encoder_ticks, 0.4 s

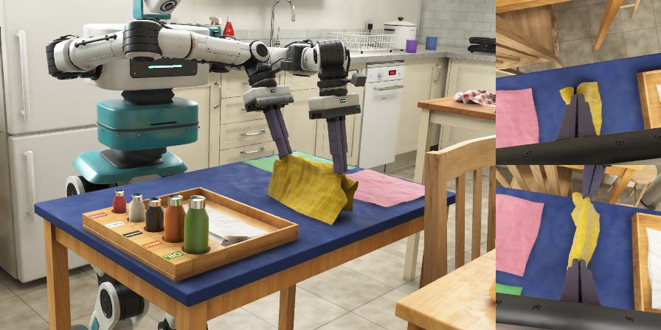R joints 104 -12 -98 79 -104 79 86, 489 156 122, 48 6 -88, 13 -99 0, 2. L joints 92 18 -82 51 78 -89 -140, 666 178 120, 21 3 -98, 14 -99 0, 1. Torso joints 245. Base. Camera 1630 -774 480, -78 56 -26, 57 82 3
3226,1910,930,2947,865,2947,3032,2,3095,2247,1117,2623,2936,1039,458,1,245,0,0,2048

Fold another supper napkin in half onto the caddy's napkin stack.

3248,1943,955,3016,875,2943,2998,1,3120,2328,1099,2761,2948,1017,581,0,244,0,0,2048
